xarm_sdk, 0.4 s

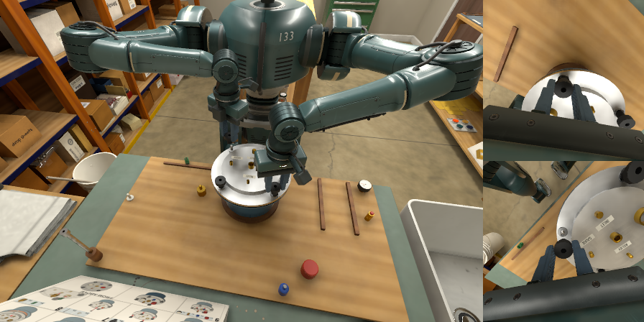R 270 -73 229, 0 0 -100, 51 86 0, 29. L 414 77 195, 0 0 -100, 33 -94 0, 29. Base. Camera 774 51 676, -67 -12 -74, -16 99 -1
right.set_servo_cartesian([269.5, -73.1, 229.4, -179.8, 0.2, 149.0])
right.set_gripper_position(223)
left.set_servo_cartesian([413.7, 77.4, 194.8, -179.9, 0.1, 19.4])
left.set_gripper_position(221)
base.move(0.0, 0.0, 0.0)

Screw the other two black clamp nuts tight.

right.set_servo_cartesian([267.6, -72.6, 226.9, -180.2, 0.0, 149.3])
right.set_gripper_position(186)
left.set_gripper_position(193)
